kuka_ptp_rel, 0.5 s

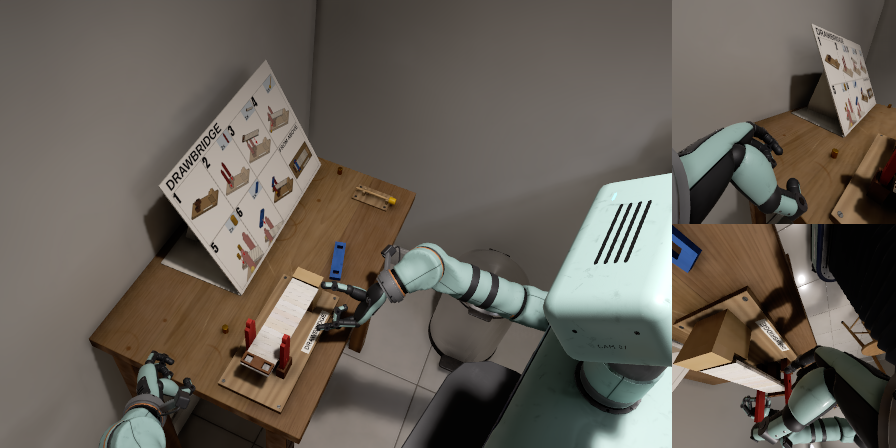R joints 2 21 -16 116 -137 63 -22, 427 -84 901, 79 61 8, -30 49 -81, 50, tips 13 -3 104, 12 82 105, 5 37 62. L joints 32 32 -20 73 97 -56 21, 560 157 859, -12 -73 -67, -99 17 -1, 22, tips 13 -15 91, 13 -63 92, 5 -37 62. Torso joints 290. Base. Camera 145 404 1842, 31 -55 -78, -81 -58 8

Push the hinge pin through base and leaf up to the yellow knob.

R: PTP_REL {A1 -1.84, A2 0.82, A3 2.08, A4 -1.96, A5 8.04, A6 -1.90, A7 -5.64}
R: GRIP(54.5)
R: SET_thumb({thumb_x -0.2, thumb_y 0.2, thumb_z -0.3})
R: SET_index({index_x -0.1, index_y -2.6, index_z -1.3})
L: PTP_REL {A1 -0.01, A2 0.01, A3 -0.02, A4 0.08, A5 -0.07, A6 0.02, A7 0.08}
L: GRIP(22.6)
